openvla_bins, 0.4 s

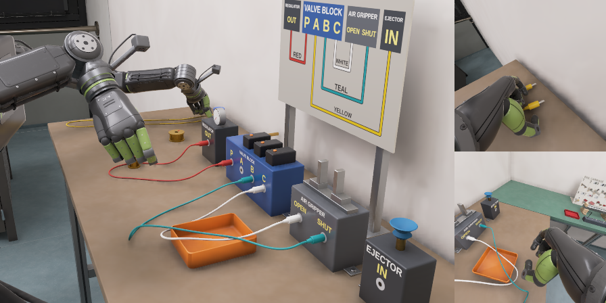R -130 16 834, 40 80 45, 33 34 -88, 13, tips 17 27 106, 17 67 108, 7 43 74, -10 40 66, -21 39 60. L -52 -117 1693, 42 83 37, 13 35 -93, 31, tips 16 -14 111, 16 -77 108, 6 -44 74, -10 -40 66, -21 -39 60. Base. Camera 508, 0 -93 -36

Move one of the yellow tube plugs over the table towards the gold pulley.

128 128 128 128 128 128 33 128 128 128 128 128 128 128 128 128 128 128 128 128 128 128 130 131 129 128 128 128 46 129 123 128 129 135 128 128 128 129 128 128 128 127 128 128 128 128 128
